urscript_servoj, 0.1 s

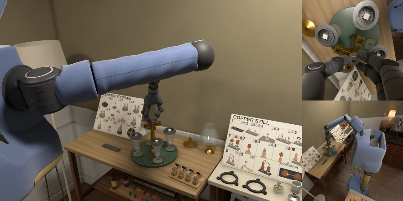R joints 100 54 -110 106 -68 2 2, 759 -332 250, 10 12 -99, -77 64 0, 16, tips 0 -19 176, 15 18 178, -15 19 178. Torso joints 905. Base. Camera -539 -864 891, 87 36 -35, 36 -93 -6
servoj([1.7534, 0.9370, -1.9275, 1.8565, -1.1843, 0.0353, 0.0375])
rq_move(229)
set_thumb([0.000, -0.019, 0.176])
set_index([0.015, 0.018, 0.178])
set_middle([-0.015, 0.019, 0.178])
set_torso([0.905])
set_base([0.000, 0.000, 0.0000])

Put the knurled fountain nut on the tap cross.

servoj([1.7517, 0.9369, -1.9284, 1.8561, -1.1827, 0.0334, 0.0365])
rq_move(227)
set_thumb([0.000, -0.021, 0.176])
set_index([0.015, 0.021, 0.178])
set_middle([-0.015, 0.021, 0.178])
set_base([0.000, 0.000, 0.0002])
